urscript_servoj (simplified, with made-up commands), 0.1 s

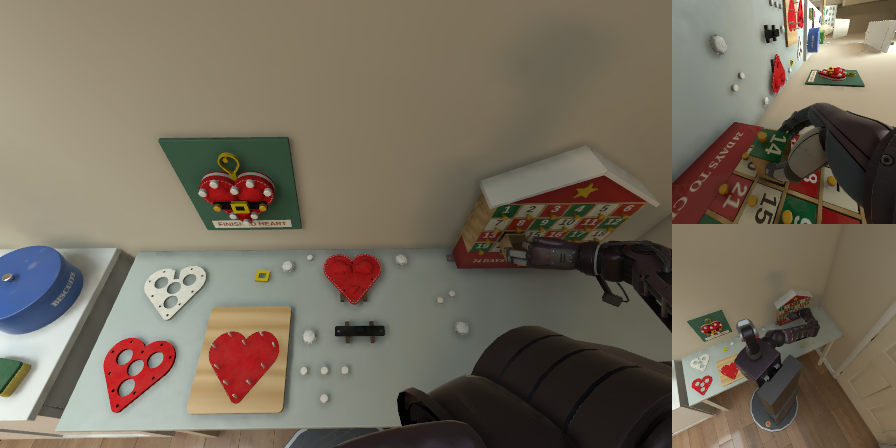R joints -45 56 35 64 -44 59 24, 267 -576 946, 64 -29 -72, 41 91 0, 41, tips 12 13 104, 20 66 106, 5 66 105, -9 36 47, -18 35 43. Torso joints 807. Base. Head -26 52. Camera 117 -37 1522, 56 -27 -78, -44 -90 0
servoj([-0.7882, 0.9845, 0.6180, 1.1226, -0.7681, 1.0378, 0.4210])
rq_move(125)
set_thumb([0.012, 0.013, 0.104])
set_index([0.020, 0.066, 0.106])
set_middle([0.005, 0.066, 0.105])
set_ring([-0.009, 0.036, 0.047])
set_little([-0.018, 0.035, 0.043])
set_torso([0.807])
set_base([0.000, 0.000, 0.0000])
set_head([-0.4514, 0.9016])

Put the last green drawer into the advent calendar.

servoj([-0.7605, 1.0009, 0.5965, 1.0955, -0.7660, 1.0472, 0.4216])
rq_move(172)
set_thumb([0.014, 0.031, 0.101])
set_index([0.019, 0.056, 0.104])
set_middle([0.005, 0.057, 0.103])
set_head([-0.4488, 0.9007])
